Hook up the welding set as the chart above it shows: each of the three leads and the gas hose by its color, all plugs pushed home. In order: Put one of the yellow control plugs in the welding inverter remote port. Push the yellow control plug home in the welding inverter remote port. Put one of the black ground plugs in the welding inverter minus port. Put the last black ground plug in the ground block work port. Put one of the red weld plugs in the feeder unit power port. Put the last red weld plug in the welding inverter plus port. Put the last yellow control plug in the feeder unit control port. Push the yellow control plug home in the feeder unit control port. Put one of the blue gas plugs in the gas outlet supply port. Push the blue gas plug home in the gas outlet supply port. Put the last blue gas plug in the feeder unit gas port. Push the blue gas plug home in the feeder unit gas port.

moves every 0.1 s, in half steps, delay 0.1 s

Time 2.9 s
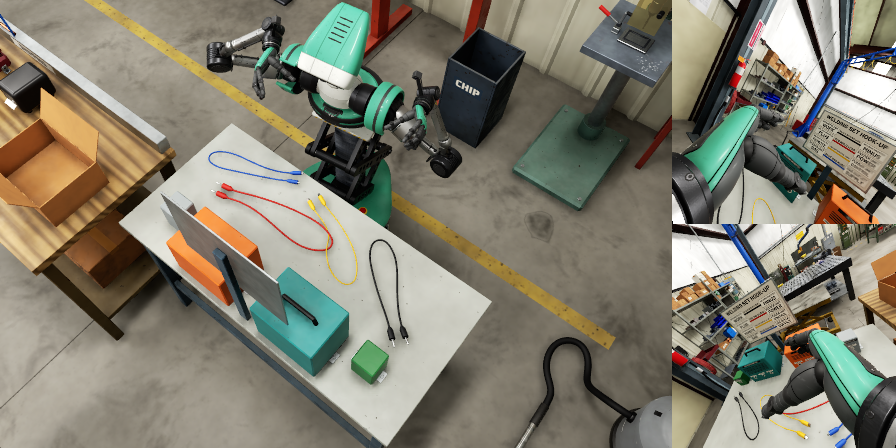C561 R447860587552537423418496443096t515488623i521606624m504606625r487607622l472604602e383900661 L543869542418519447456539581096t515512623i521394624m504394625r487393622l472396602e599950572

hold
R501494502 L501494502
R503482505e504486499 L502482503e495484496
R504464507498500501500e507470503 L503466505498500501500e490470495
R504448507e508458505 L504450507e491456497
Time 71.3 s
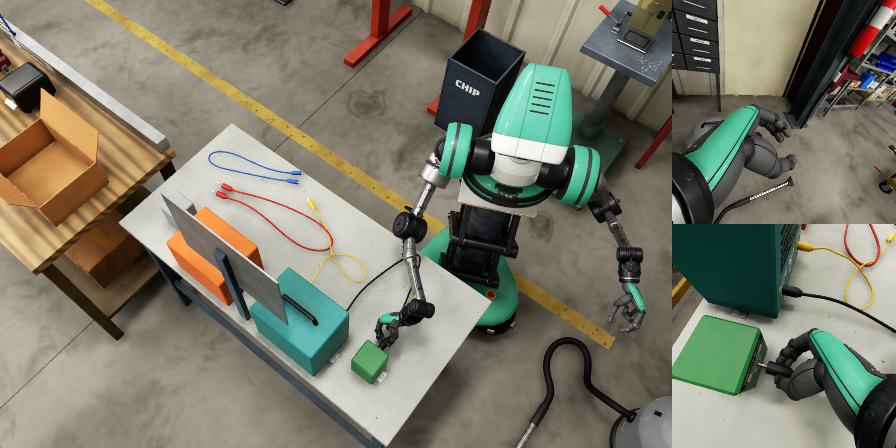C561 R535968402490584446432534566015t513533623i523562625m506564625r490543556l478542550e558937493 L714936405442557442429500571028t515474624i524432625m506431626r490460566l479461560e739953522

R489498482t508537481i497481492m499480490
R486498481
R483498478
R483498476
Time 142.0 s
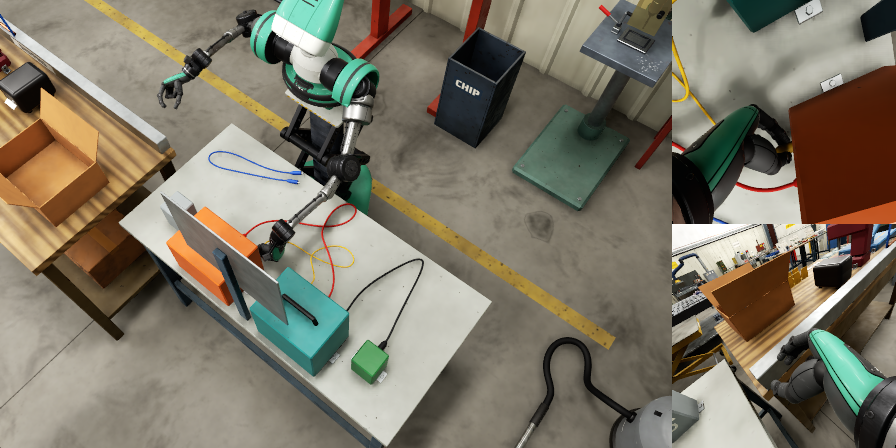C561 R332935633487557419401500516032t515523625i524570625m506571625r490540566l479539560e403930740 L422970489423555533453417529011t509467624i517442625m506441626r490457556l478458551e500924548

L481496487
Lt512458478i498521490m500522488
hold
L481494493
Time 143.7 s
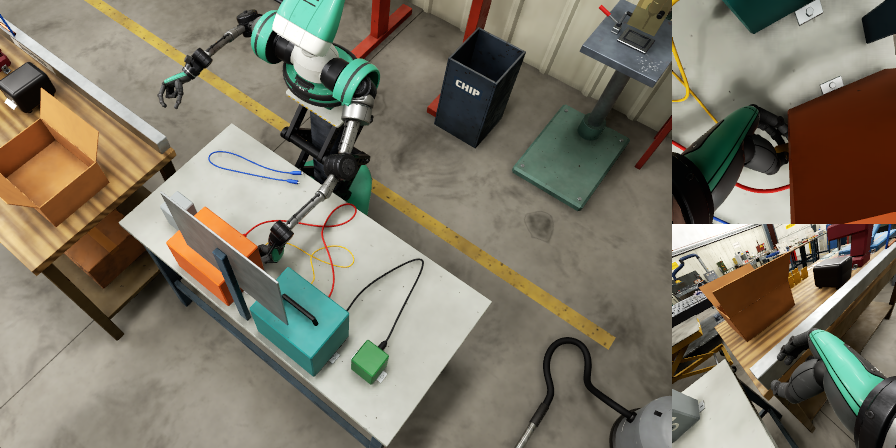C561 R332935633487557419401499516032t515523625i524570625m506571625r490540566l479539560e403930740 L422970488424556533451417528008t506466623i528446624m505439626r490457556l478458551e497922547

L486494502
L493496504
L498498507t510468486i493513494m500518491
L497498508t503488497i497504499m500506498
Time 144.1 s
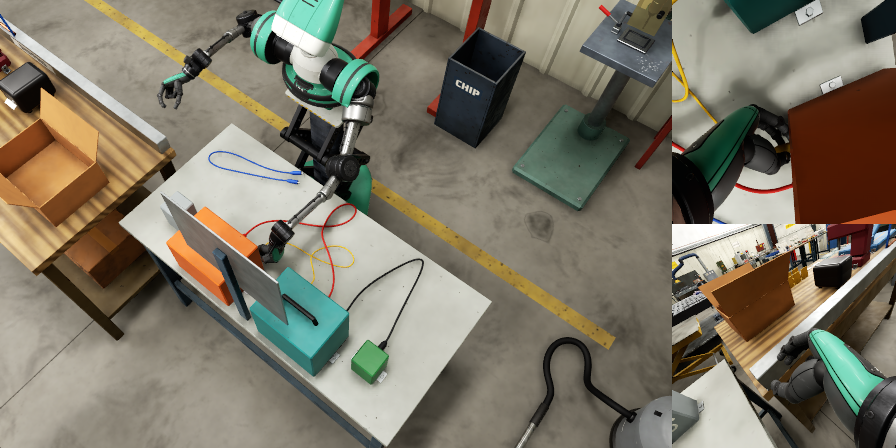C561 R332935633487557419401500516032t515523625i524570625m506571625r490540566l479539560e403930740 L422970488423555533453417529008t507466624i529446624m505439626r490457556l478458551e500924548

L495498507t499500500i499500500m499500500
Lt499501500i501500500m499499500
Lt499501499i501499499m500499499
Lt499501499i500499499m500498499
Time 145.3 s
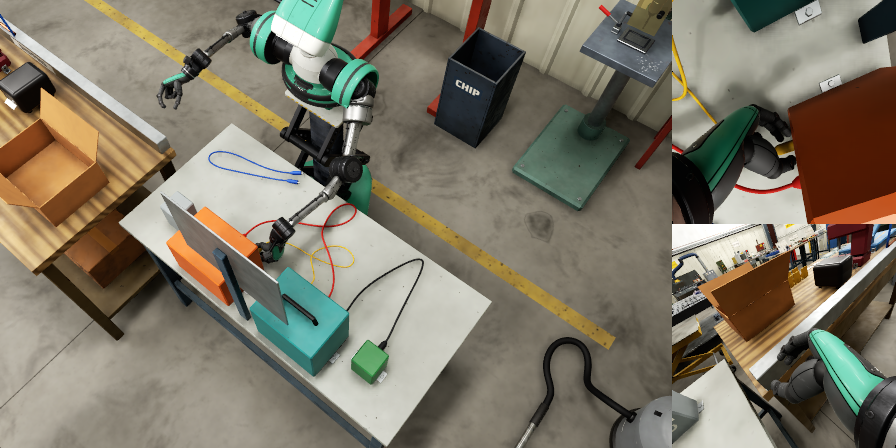C561 R331935633487557419401500516032t515523625i524570625m506571625r490540566l479539560e403930740 L422970490422556529453418532029t514475624i524431625m506431626r490459564l478460558e503926548

L505496512474482504500l500500501
L505498512474482504500r500501501e550524510
L503498510476484502500r500501501
L501498507484490500500l501501501
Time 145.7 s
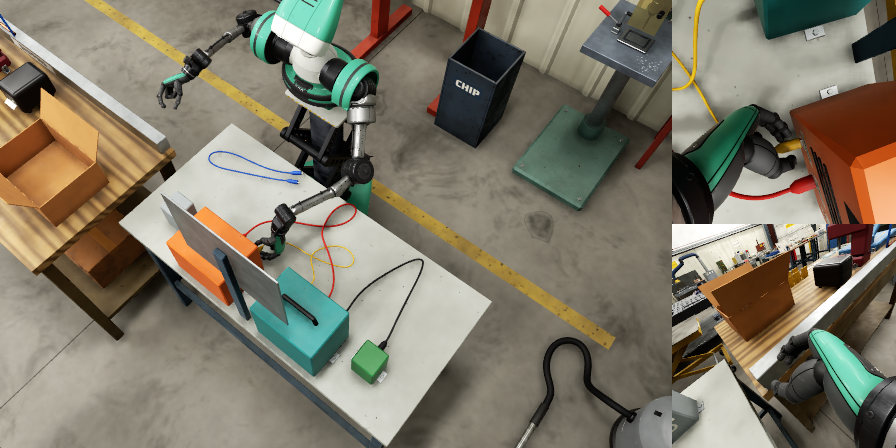C561 R331935633487557419401500516032t515523625i524570625m506571625r490540566l479539560e403930740 L423970491419558508450424541028t515475624i524432625m506431626r490459565l478460559e513933551

hold
hold
hold
L499502498
L499504498t500497500i500502500m500504500
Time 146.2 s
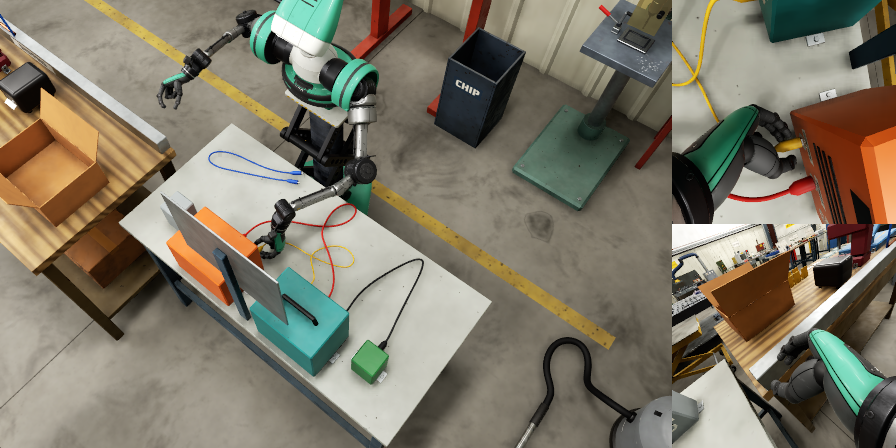C561 R331935633487557419401500516032t515523625i524570625m506571625r490540566l479539560e403930740 L423969491419558503448426543028t515475624i524432625m506431626r490460566l479461560e516934551

Lt500495500i500508500m500506500
Lt500495500i500504500m500506499
Lt500495500i500505500m500506499
Lt500496500i500504500m500505500
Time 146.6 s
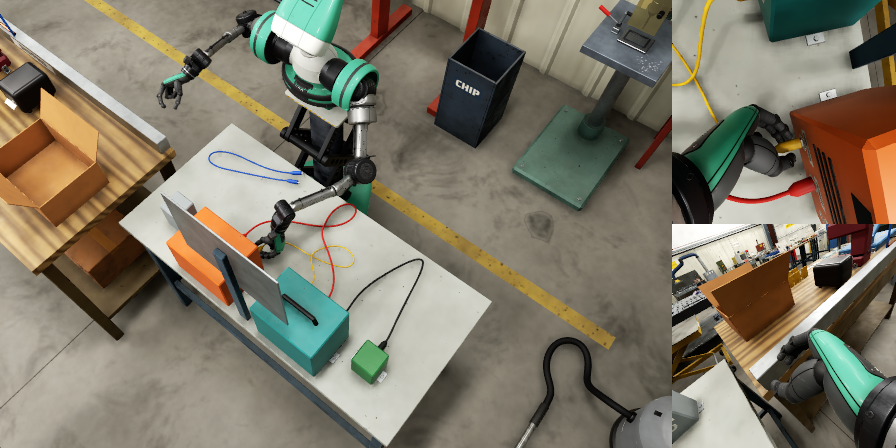C561 R331935633487557419401500516032t515523625i524570625m506571625r490540566l479539560e403930740 L422970491419558503448426543019t515471624i524437625m506437626r490460566l479461560e516935552

Lt500496500m501500500
Lt501490497i499504499m500505498r500500499l500500499
Lt503475490i498511496m499512494r500500497l500500498
L500500500t504467484i497516493m499517491l501500497
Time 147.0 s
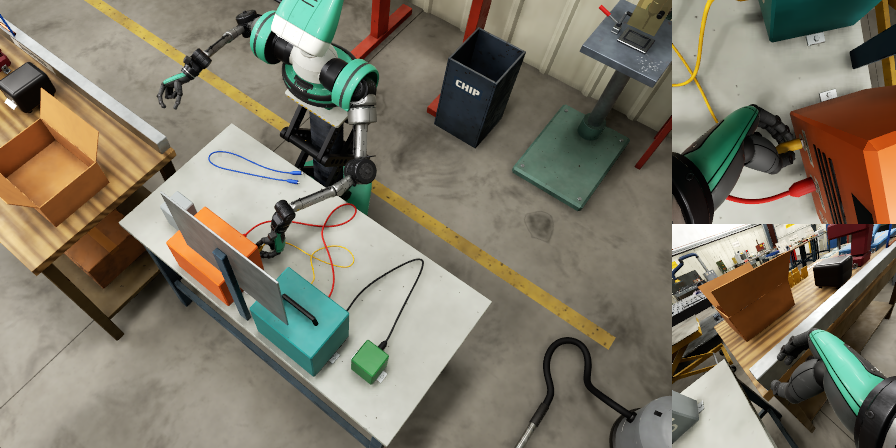C561 R331935633487557419401500516032t515523625i524570625m506571625r490540566l479539560e403930740 L423970491419558503448426543014t515468625i524439626m507438626r490460566l479461560e516935552

Lt504471486m499515492r500500497
Lt504471487i497517493m498517492r500500497l501500497
Li497516494
Lt504472488m499516493r500500497l500500498
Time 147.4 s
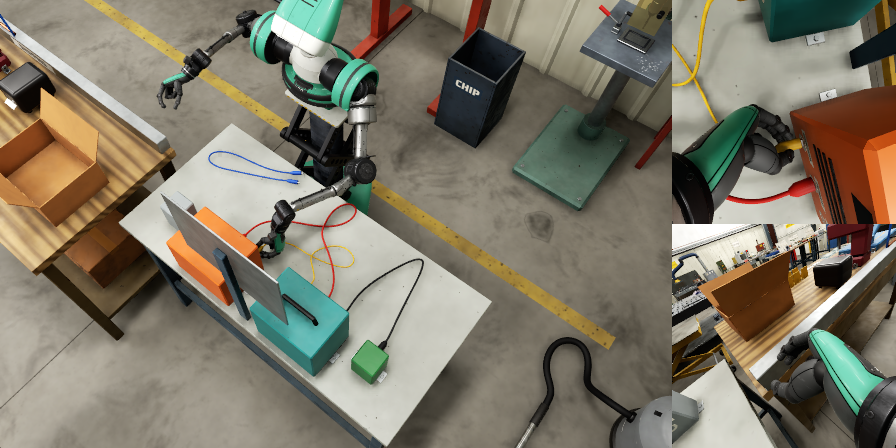C561 R331935633487557419401500516032t515523625i524570625m506571626r490540566l479539560e403930740 L422970491419558503448426543011t515465624i524440625m506439625r491460562l480461556e516935552

Lt505468485i496517493m501517492r500500497l500500498
L494498500t506462480i496520491m501520489l500500498
L487494498i496521491r499499498l500499498
L485494495t506462479
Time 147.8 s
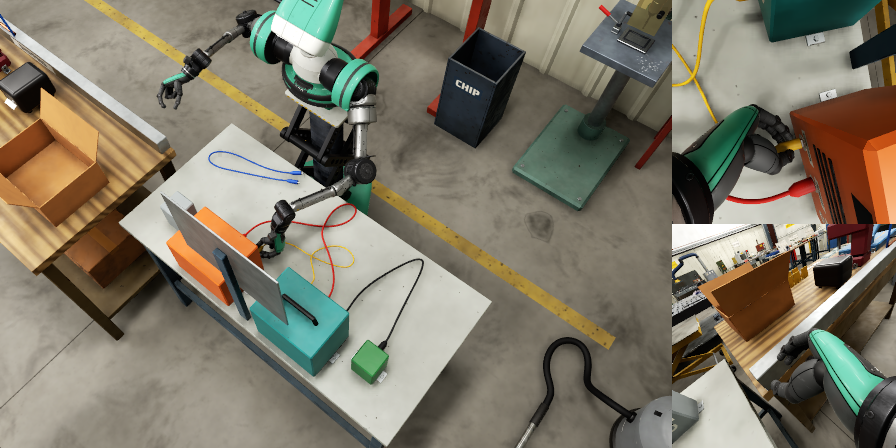C561 R331935633487557419401500516032t515523625i524570625m506571626r490540566l479539560e403930740 L422970491419558503448426543011t515465624i524440625m505440625r491460559l479461553e516934552

L484494493r499499499l500499499
L481496490
L480496488t507463480i496523490m505519489r500499499l500499499
L480496488
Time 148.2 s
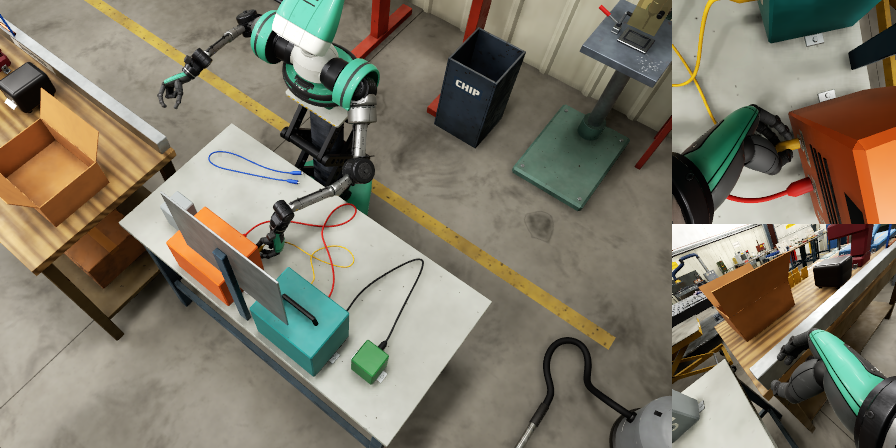C561 R332935633487557419401500516032t515523625i524570625m506571625r490540566l479539560e403930740 L422970490419559503447426542009t513464623i523439625m500441625r490459557l479460552e514934551

Lt507463480i496521491m504519490r500499499l500499499
hold
hold
Li500523490m506519489r500499499
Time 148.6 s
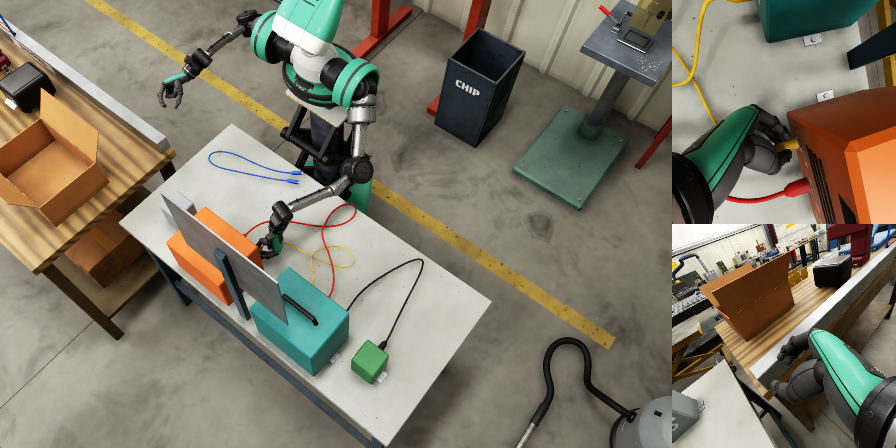C561 R332935633487557419401500516032t515523625i524570625m506571625r490540566l479539560e403930740 L421969490419559503447426542009t511464623i520438625m499441625r490458556l478459551e512933551

hold
L490500498
L494502500
L496504501
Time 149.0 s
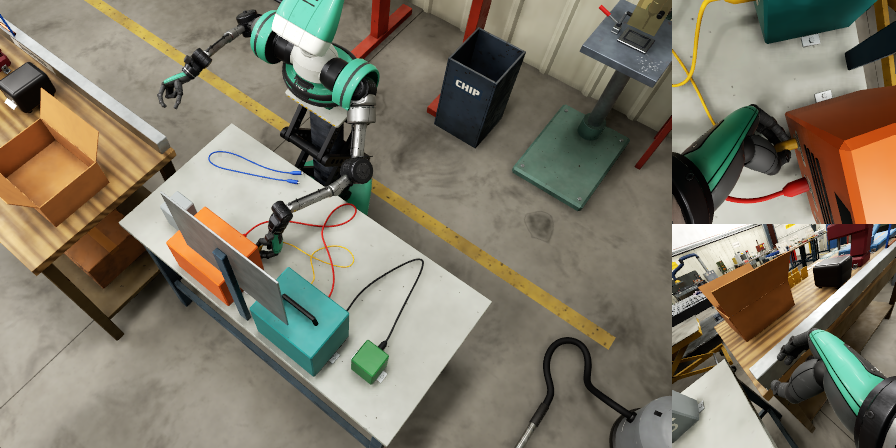C561 R332935633487557419401500516032t515523625i524570625m506571625r490540566l479539560e403930740 L421969489419559503448426543009t510464623i516438625m499441625r490457556l478458551e513933551

L498504501t507471487i504519493m506516492
L498504501t502490497i502507499m503505498
Lt499500500i499499500m499500500
Lt498501500m496499500
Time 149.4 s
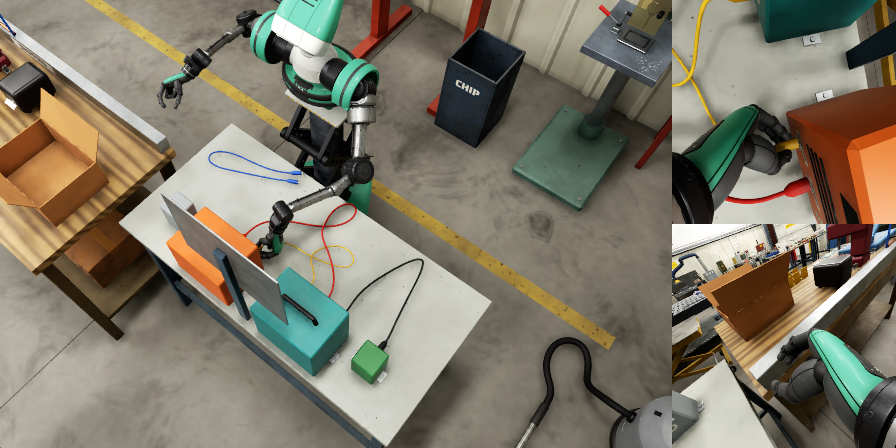C561 R332935633487557419401500516032t515523625i524570625m506571625r490540566l479539560e403930740 L421970490419559503448426543011t512464623i520438625m503440626r490457556l478458551e514934551

Lt499501499i498498499m498499499
L498500501t500501499i499498499m498498499
Lt502508500i500493500m500494500r500501502l500501502
Lt503509501i503492501m503494500r500501503l500501503
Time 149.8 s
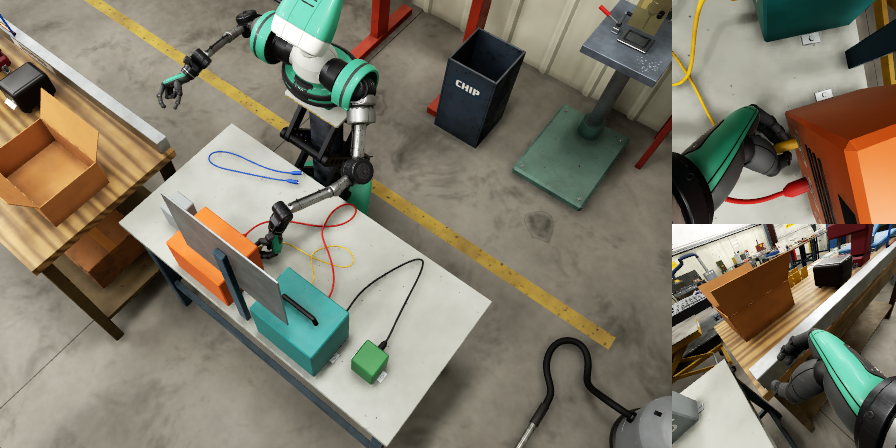C561 R331935633487557419401500516032t515523625i524570625m506571625r490540566l479539560e403930740 L420970490419558503448426543015t510467623i516435625m499438625r490457556l478458551e513934551

Lt503506502i505495501m505495500r500502507l501503504
Lt503502501i504500500l501501505
Li503503500m504499500r500501503
Li503503500r500500502l500500503
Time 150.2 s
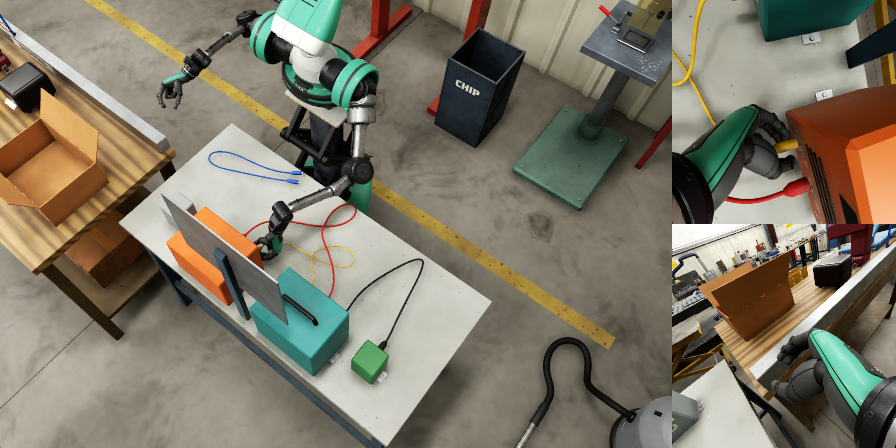C561 R331935633487557419401500516032t515523625i524570625m506571625r490540566l479539560e403930740 L421970490419558503448426543029t514475624i521428625m503432625r490460562l479461555e513934551

Lr500500502
Lm501500500r500500502l500500502
Lr500500502
R502500496500498500500t500501500m500499500 L503498500
R515504477504492502500 L511490498
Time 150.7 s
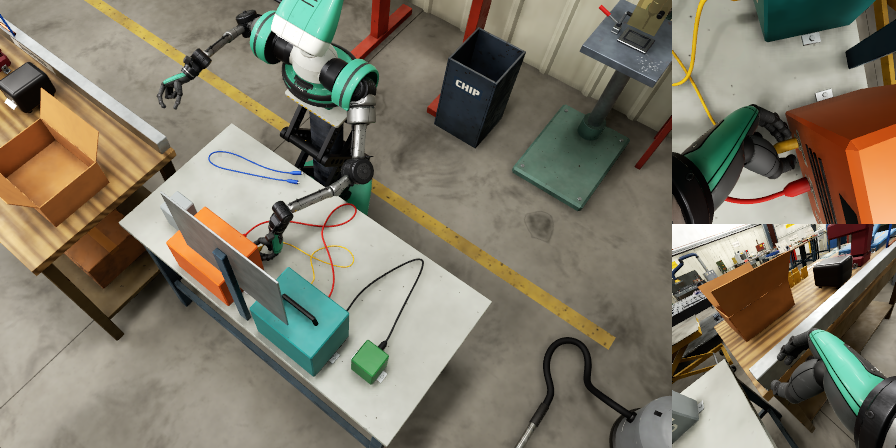C561 R331935633487557419401500516032t515523625i524570625m506571625r490540566l479539560e403930740 L421970490419558503448426543028t515474624i524431625m506432625r490460565l478461559e513934551

R528508452508482506500t500501500i500499500m500498500 L522480495
R542512429512474508500 L533468495
R552514419515468511500t500501500i500498500e439464484 L541462499
R560516417515466511500t501505499i500499500m500498499e433456481 L551452517
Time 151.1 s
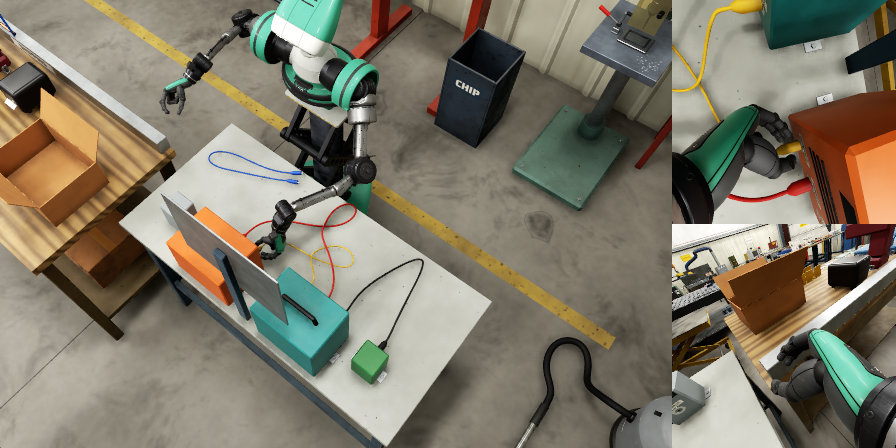C561 R337937624493561421400496505030t515524625i524569625m506569625r490540566l479539560e397928738 L425966489419558503448426543028t515474624i524431625m506432625r490460566l478461559e517933551

R566518420515464511500t500502500i500499500m500499500e431450475 L560446533497502500500
R571518426515464511500t500504499i500499500m500498499e431444469 L571440539487506500500
R573518435515466511500t500508498i500496499m500496499r500500497l500500498e432434464 L574440534477508498500
R564514448512472508500t500501500i500500501m500499500r500500499l501500500e442434466 L561454524476510497500
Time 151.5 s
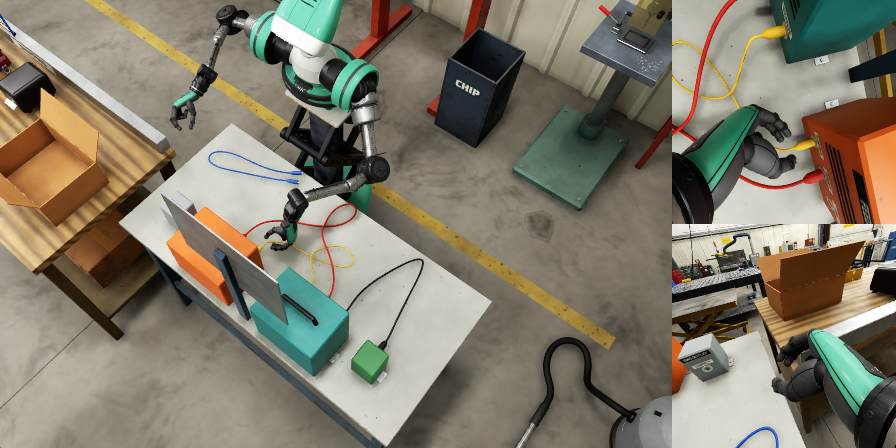C561 R351941609507569428403489480026t515527624i524568625m506568625r490540566l479539560e383918733 L436956494419559501449428546028t515474624i524431625m506432625r490460566l478461559e531932551

R550514463510478505500t500497501i500500501m500501501r500500501e453436469 L544470515480508496500
R539510472507482505500l500500501e465450472 L532476507482508497500
R537512476507484505500r500500501e481494474 L532478507482506497500
R553516470509480508500 L543474508476508497500
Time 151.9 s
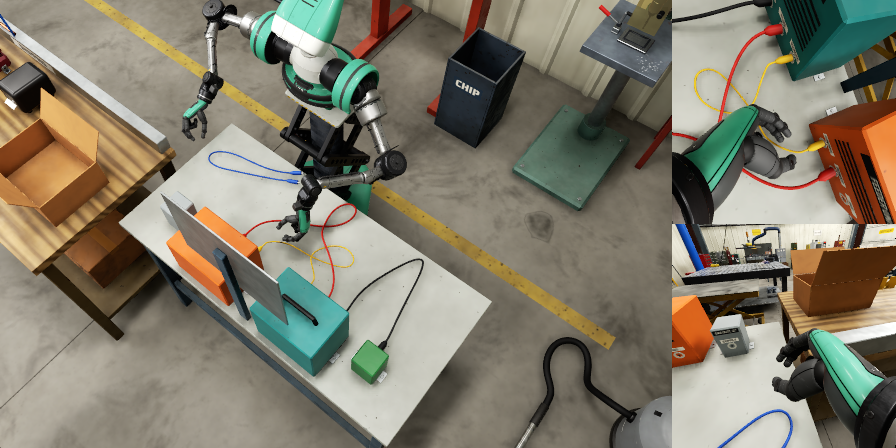C561 R362945601515574435408486463024t515528624i524567626m506567625r490540566l479539559e373905726 L447948498420560496450437559028t515474624i524431625m506432625r490460566l478461559e544928554

R577520460512472508500 L557468511470510496500e584440521
R581520462512472508500 L557470511470512496500e582430522
R565514471511478506500 L542478509478508495500e562436518
R548514480508484503500 L529488506485506497500e547442515
